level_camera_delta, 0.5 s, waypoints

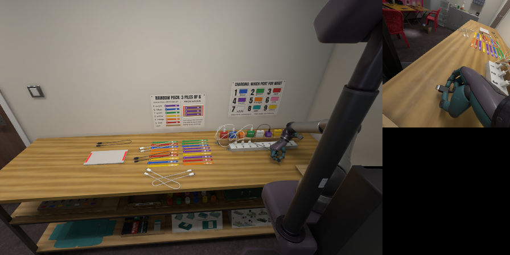R 567 793 884, 7 94 -34, -98 0 -19, 4, tips 18 32 107, 18 60 108, 7 44 66, -10 40 59, -22 40 53. Base. Camera 823, 0 52 85, 100 0 0

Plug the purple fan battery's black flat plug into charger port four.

R460424568575504513496t501518490i503482488m500501497r500502497l500501498 B500500500
